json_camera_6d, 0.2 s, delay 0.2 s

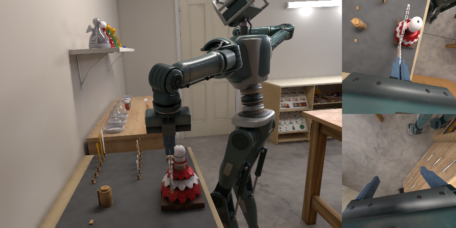R 459 -350 1657, 5 96 26, -64 23 -73, 110. L -4 97 648, 4 86 52, 100 -6 3, 1. Base. Camera 1306, -5 -96 -26
{"right": {"position": [0.459, -0.350, 1.657], "rotation": [0.767, 0.131, -0.628, -0.639, 0.234, -0.732], "gripper": 0.110}, "left": {"position": [-0.004, 0.097, 0.648], "rotation": [-0.057, -0.513, 0.856, 0.998, -0.065, 0.027], "gripper": 0.001}, "base": [0.000, 0.000, 0.000]}

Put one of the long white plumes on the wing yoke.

{"right": {"position": [0.459, -0.350, 1.657], "rotation": [0.767, 0.131, -0.628, -0.639, 0.234, -0.732], "gripper": 0.110}, "left": {"position": [-0.003, 0.104, 0.655], "rotation": [-0.064, -0.515, 0.855, 0.997, -0.066, 0.035], "gripper": 0.000}, "base": [0.000, 0.000, 0.000]}
